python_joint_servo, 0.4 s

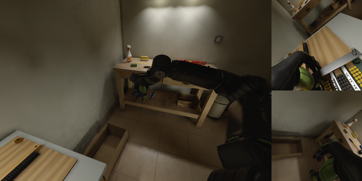R joints 110 69 -92 118 76 -77 51, 467 -284 262, -1 0 -100, 100 0 -1, 30, tips 15 24 124, 24 69 125, 6 69 125, -10 40 66, -21 39 59. L joints 84 102 -96 112 112 -50 -46, 343 422 99, -1 1 -100, -71 70 2, 16, tips 14 -31 124, 24 -62 125, 5 -62 125, -10 -43 56, -22 -42 51. Torso joints 446. Base. Camera 99 -44 586, 73 -42 -54, -50 -87 0
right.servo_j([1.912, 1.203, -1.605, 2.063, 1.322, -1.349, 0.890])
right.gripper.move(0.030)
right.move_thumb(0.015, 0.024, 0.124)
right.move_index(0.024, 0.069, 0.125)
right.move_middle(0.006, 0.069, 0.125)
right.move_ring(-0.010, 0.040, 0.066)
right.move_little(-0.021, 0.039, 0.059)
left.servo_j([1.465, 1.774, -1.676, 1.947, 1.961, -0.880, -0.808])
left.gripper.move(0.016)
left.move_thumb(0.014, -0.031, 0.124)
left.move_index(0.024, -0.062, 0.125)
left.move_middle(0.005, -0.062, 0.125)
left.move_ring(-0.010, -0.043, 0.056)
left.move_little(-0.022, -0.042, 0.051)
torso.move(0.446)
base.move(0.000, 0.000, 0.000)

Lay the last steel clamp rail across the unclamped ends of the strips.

right.move_thumb(0.015, 0.025, 0.124)
left.servo_j([1.434, 1.751, -1.725, 1.916, 1.991, -0.821, -0.864])
left.gripper.move(0.001)
left.move_thumb(0.019, -0.063, 0.110)
left.move_index(0.021, -0.046, 0.118)
left.move_middle(0.005, -0.048, 0.118)
